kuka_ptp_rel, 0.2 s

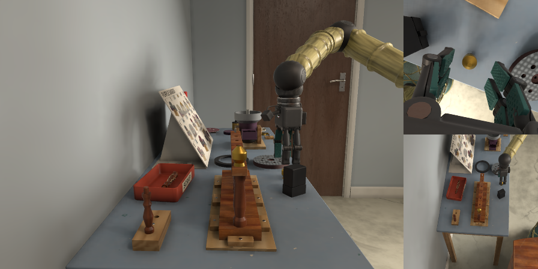R joints 142 52 42 127 113 71 51, 573 -245 72, 1 0 -100, 13 -99 0, 60. Torso joints 440. Camera 759 612 321, 7 -98 -21, -100 -7 -3

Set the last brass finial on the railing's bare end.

PTP_REL {A1 -0.65, A2 -0.12, A3 -0.31, A4 0.19, A5 -0.71, A6 -0.74, A7 0.32}
GRIP(45.9)
